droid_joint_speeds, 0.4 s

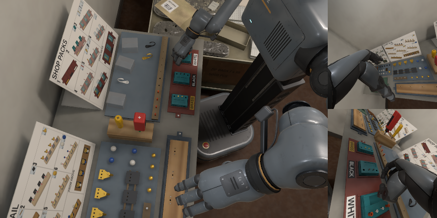R joints -46 43 -26 126 4 -24 12, 270 -221 46, 6 4 -100, 90 44 7, 5, tips 17 31 107, 25 62 109, 6 44 75, -13 40 66. L joints 21 87 13 124 84 -91 39, 500 348 558, 0 0 -100, -100 0 0, 96, tips 17 13 122, 29 -106 123, 6 -107 125, -18 -107 121. Torso joints 813. Base. Camera 628 347 1097, -17 -32 -93, -94 34 6

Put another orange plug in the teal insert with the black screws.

[0.69, -0.50, -0.22, -0.23, -0.17, -0.70, 0.14, 0.95, 0.000, 0.000, 0.000, 0.000, 0.000, 0.000, 0.000, 0.000, 0.000, 0.000, 0.000, 0.000, -0.01, 0.00, 0.01, 0.00, 0.00, 0.00, 0.00, 0.00, 0.000, 0.000, 0.000, 0.000, 0.000, 0.000, 0.000, 0.000, 0.000, 0.000, 0.000, 0.000, 0.000, 0.000, 0.000, 0.000]
